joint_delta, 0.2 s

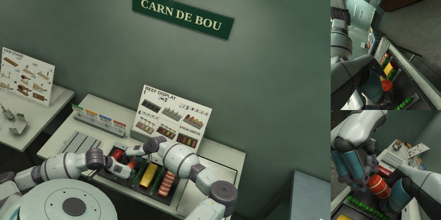R joints 96 24 -100 90 107 -46 -37, 623 121 74, -10 0 -99, -6 100 1, 37, tips 21 27 153, 30 84 154, 6 85 154. L joints 35 48 -33 132 51 -61 -43, 546 114 115, 54 2 -84, -5 100 0, 30, tips 22 -23 153, 22 -93 155, 8 -54 93. Torso joints 523. Base. Camera -109 -258 1492, 63 20 -75, 41 -90 11

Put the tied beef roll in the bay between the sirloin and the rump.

R501500500501500500501485t501510498i500492498m500498499 L504496497487502505492501t500500500i500500500m500500500 B500500500
